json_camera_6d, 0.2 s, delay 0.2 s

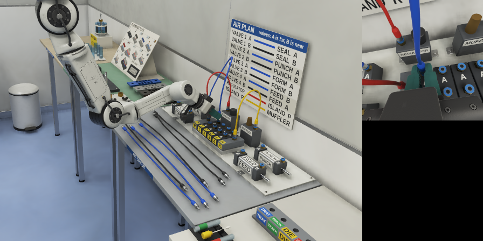R 153 -23 1669, 66 42 62, 48 39 -78, 12. Base. Camera 1615, 5 -91 -42
{"arm": {"position": [0.153, -0.023, 1.669], "rotation": [0.574, -0.817, -0.059, 0.479, 0.394, -0.784], "gripper": 0.012}, "base": [0.000, 0.000, 0.000]}

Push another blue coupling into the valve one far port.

{"arm": {"position": [0.152, -0.018, 1.671], "rotation": [0.574, -0.817, -0.059, 0.479, 0.394, -0.785], "gripper": 0.000}, "base": [0.000, 0.000, 0.000]}
